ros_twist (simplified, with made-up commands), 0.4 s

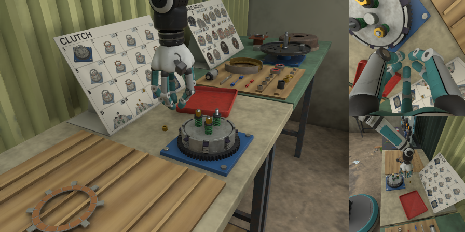R 668 -37 103, 0 0 -100, 97 -24 0, 22, tips 0 -19 146, 18 -6 146, 11 15 146, -11 15 146, -18 -6 147. Camera 331 532 398, 46 -76 -45, -87 -49 -6

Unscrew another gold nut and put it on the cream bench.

twist: {linear: {x: -0.070, y: 0.016, z: 0.044}, angular: {x: 0.00, y: -0.01, z: -1.96}}
gripper: {position: 0.022}
thumb: {thumb_x: 0.000, thumb_y: 0.000, thumb_z: 0.000}
index: {index_x: 0.000, index_y: 0.000, index_z: 0.000}
middle: {middle_x: 0.000, middle_y: 0.000, middle_z: 0.000}
ring: {ring_x: 0.000, ring_y: 0.000, ring_z: 0.000}
little: {little_x: 0.000, little_y: 0.000, little_z: 0.000}
